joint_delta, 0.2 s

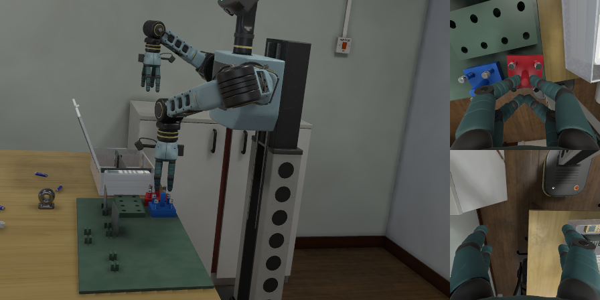R joints 112 109 -83 130 -77 116 114, 272 -419 272, 0 0 -100, 0 100 0, 112, tips 19 -66 131, 19 66 131, -19 66 131, -19 -66 131. L joints 104 63 -125 137 -103 70 -29, 319 205 65, 0 0 -100, -23 -97 0, 10, tips 19 13 131, 19 -13 131, -19 -7 131, -19 5 131. Torso joints 638. Base. Camera 623 1634 525, -31 -92 -23, -95 29 10

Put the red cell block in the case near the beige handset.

Rt500500500i500500500m500500500r500500500 L504502503503505504499490t500489495i500519492m500516491r500483490 B500500500
